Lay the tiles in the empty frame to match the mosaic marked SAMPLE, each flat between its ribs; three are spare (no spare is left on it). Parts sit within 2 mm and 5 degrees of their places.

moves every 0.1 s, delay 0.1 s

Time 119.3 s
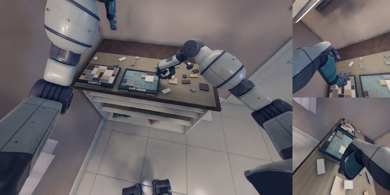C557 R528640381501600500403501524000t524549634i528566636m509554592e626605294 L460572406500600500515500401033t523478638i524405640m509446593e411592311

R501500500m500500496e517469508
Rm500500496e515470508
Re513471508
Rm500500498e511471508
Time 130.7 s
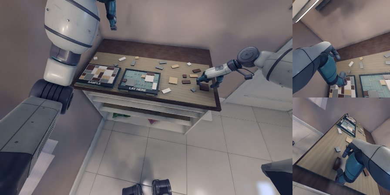C557 R596646369500600500403500523032t524522636i524594638m509554593e664555270 L460572406500600500515500401033t523478638i524405640m509446593e411592311

R500507501
R500509500
R500510500
R500508500
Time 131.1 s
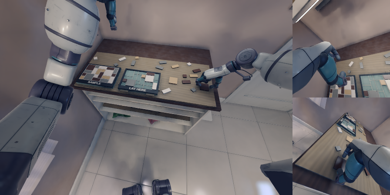C557 R596649370500600500403500524032t524522636i524594638m509554593e663556270 L460572406500600500515500401033t523478638i524405640m509446593e411592311

R500505500
hold
Rt499500500
Rt500502499i500499500
Rt500505498i500496499m500500498
Rm500500496
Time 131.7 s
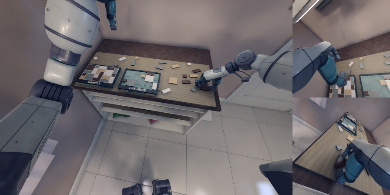C557 R596651370500600500403500524032t523522636i524595638m509554593e663557271 L460572406500600500515500401033t523478638i524405640m509446593e411592311

Rt500503499
Rm500500496
Rm500500497
Rm500500497
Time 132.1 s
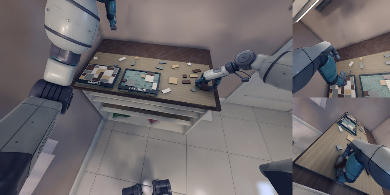C557 R596651370500600500403500524030t524524635i524594638m509554589e663557271 L460572406500600500515500401033t523478638i524405640m509446593e411592311

hold
hold
R500499500
hold
hold
